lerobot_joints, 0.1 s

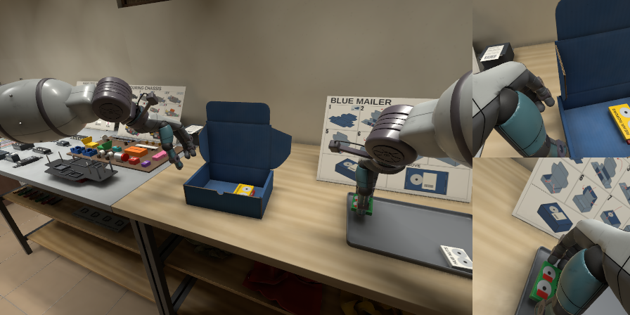R joints 99 62 -117 105 39 -45 77, 692 -361 908, 1 -1 -100, 99 -10 1, 67, tips 21 12 153, 30 99 155, 6 99 155. L joints 54 55 -58 122 35 -65 82, 626 149 981, 5 -38 -92, -98 -19 3, 64, tips 21 -16 153, 30 -101 155, 6 -101 155. Torso joints 550. Base. Camera 116 -264 1279, 82 38 -43, 40 -92 -4
{"right_j1.pos": 99.2, "right_j2.pos": 62.0, "right_j3.pos": -116.9, "right_j4.pos": 104.7, "right_j5.pos": 39.2, "right_j6.pos": -45.4, "right_j7.pos": 76.6, "right_grip.pos": 56, "right_thumb_x.pos": 20.9, "right_thumb_y.pos": 11.7, "right_thumb_z.pos": 153.1, "right_index_x.pos": 29.6, "right_index_y.pos": 98.5, "right_index_z.pos": 154.7, "right_middle_x.pos": 5.7, "right_middle_y.pos": 98.8, "right_middle_z.pos": 154.8, "left_j1.pos": 53.6, "left_j2.pos": 55.2, "left_j3.pos": -57.7, "left_j4.pos": 121.8, "left_j5.pos": 35.5, "left_j6.pos": -64.8, "left_j7.pos": 81.9, "left_grip.pos": 54, "left_thumb_x.pos": 21.4, "left_thumb_y.pos": -15.9, "left_thumb_z.pos": 153.4, "left_index_x.pos": 29.5, "left_index_y.pos": -100.6, "left_index_z.pos": 154.9, "left_middle_x.pos": 6.0, "left_middle_y.pos": -100.7, "left_middle_z.pos": 154.7, "t1.pos": 549.9, "forward.pos": 0.0, "left.pos": 0.0, "turn_left.pos": 0.0}

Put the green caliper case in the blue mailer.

{"right_j1.pos": 102.9, "right_j2.pos": 63.2, "right_j3.pos": -116.8, "right_j4.pos": 107.2, "right_j5.pos": 43.0, "right_j6.pos": -47.6, "right_j7.pos": 73.6, "right_grip.pos": 44, "right_thumb_x.pos": 21.2, "right_thumb_y.pos": 17.1, "right_thumb_z.pos": 153.1, "right_index_x.pos": 29.6, "right_index_y.pos": 95.5, "right_index_z.pos": 154.6, "right_middle_x.pos": 5.9, "right_middle_y.pos": 97.2, "right_middle_z.pos": 154.5, "left_j1.pos": 53.6, "left_j2.pos": 55.1, "left_j3.pos": -57.8, "left_j4.pos": 121.6, "left_j5.pos": 35.4, "left_j6.pos": -64.8, "left_j7.pos": 81.9, "left_grip.pos": 54, "left_thumb_x.pos": 21.3, "left_thumb_y.pos": -16.4, "left_thumb_z.pos": 153.4, "left_index_x.pos": 29.5, "left_index_y.pos": -101.4, "left_index_z.pos": 154.9, "left_middle_x.pos": 6.0, "left_middle_y.pos": -100.5, "left_middle_z.pos": 154.6, "t1.pos": 549.9, "forward.pos": -0.3, "left.pos": 0.1, "turn_left.pos": 0.0}
